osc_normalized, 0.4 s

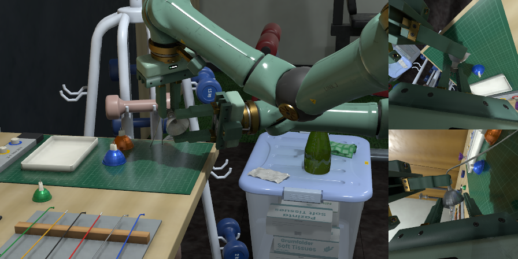R 608 221 88, 41 91 -1, 32 -16 -93, 48. L 651 216 111, 20 -14 -97, 23 97 -9, 16. Camera -245 920 454, 72 -62 -32, -66 -75 -2

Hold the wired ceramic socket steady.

[0.004, -0.034, 0.006, -0.046, 0.020, 0.147, 0.30, 0.000, 0.000, 0.000, 0.000, 0.000, 0.000, 1.00]
